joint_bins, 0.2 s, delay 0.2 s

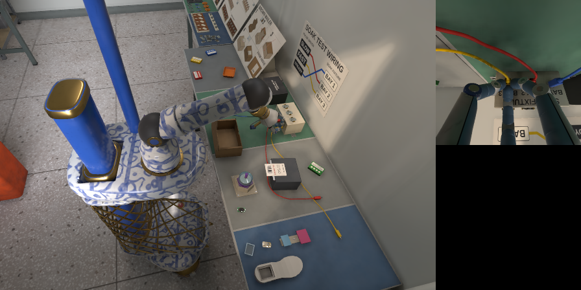R joints -1 63 40 106 -133 45 65, 597 270 845, 67 14 -73, 20 91 36, 2, tips 0 -13 146, 12 5 146, -2 0 140. Torso joints 586. Base. Camera 208 -567 1808, 6 60 -80, 100 -5 4

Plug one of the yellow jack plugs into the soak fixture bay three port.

128 128 128 128 128 128 128 0 129 127 128 128 128 128 127 129 129 128 128 128 128
